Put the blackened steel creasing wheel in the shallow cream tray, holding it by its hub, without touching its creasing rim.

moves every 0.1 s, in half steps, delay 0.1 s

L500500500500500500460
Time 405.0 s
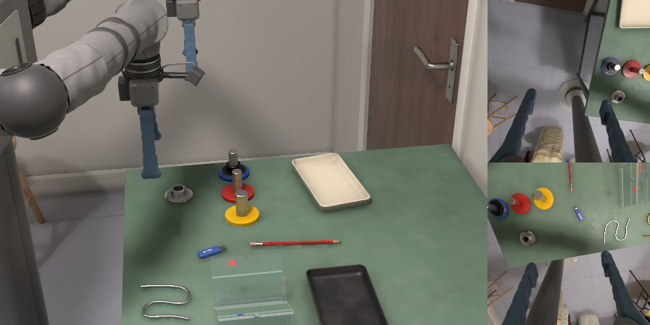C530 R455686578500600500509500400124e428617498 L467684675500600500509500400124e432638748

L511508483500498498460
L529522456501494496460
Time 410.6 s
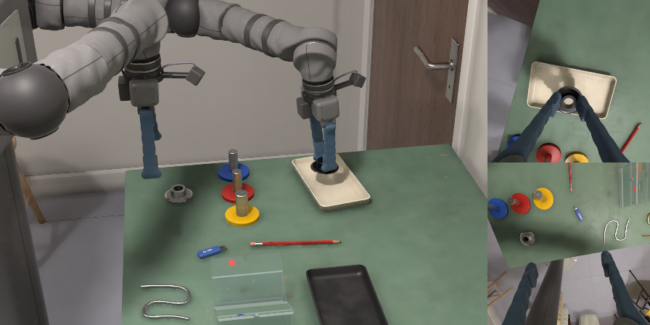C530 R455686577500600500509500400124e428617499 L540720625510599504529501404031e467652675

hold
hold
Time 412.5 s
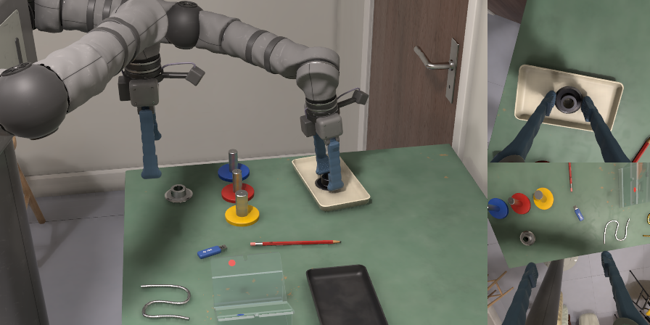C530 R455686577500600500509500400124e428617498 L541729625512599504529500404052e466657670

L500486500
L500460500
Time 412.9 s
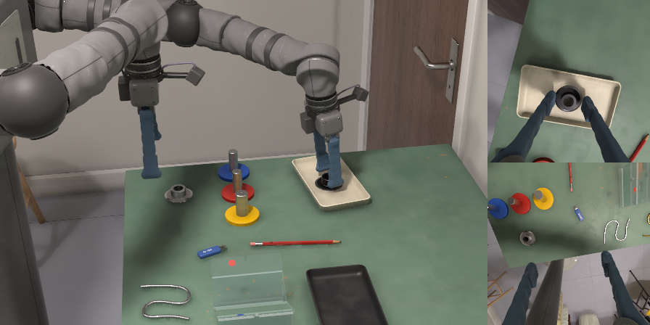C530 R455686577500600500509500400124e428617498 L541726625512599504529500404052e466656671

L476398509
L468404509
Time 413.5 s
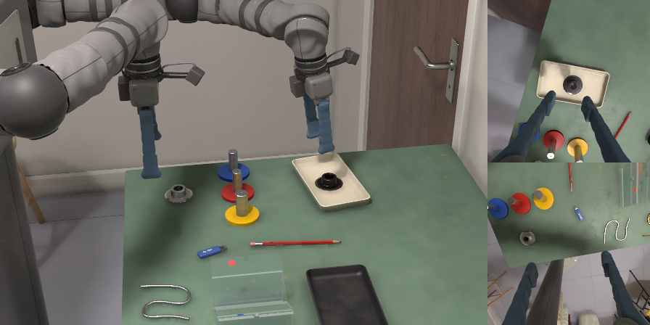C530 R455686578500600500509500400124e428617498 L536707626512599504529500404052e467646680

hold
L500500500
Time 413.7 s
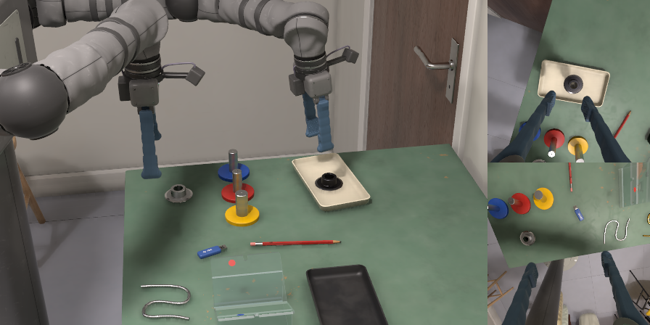C530 R455686577500600500509500400124e428617498 L536706627512599504529500404052e467646681

hold
hold
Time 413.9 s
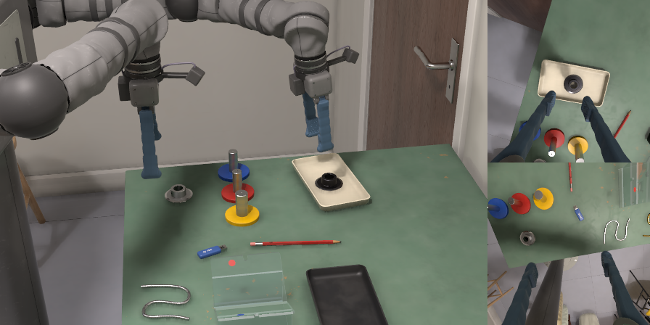C530 R455686577500600500509500400124e428617498 L536706627511599504529500404052e467645681

hold
hold
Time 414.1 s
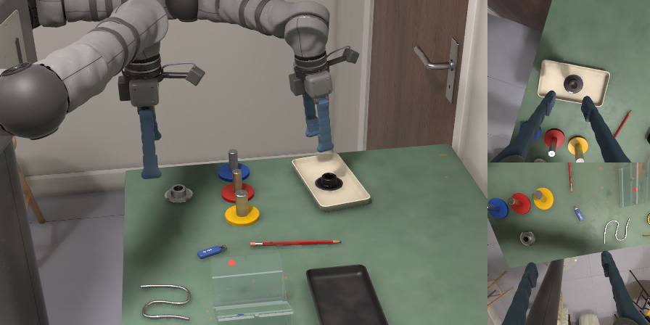C530 R455686577500600500509500400124e428617498 L536706627511599504529500404052e467645681

hold
hold
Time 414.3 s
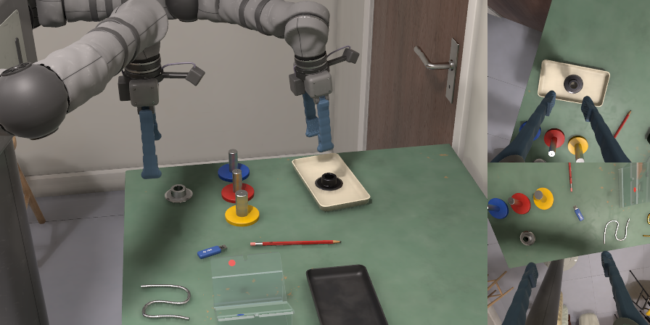C530 R455686577500600500509500400124e428617498 L536706627511599504529500404052e467645681

done
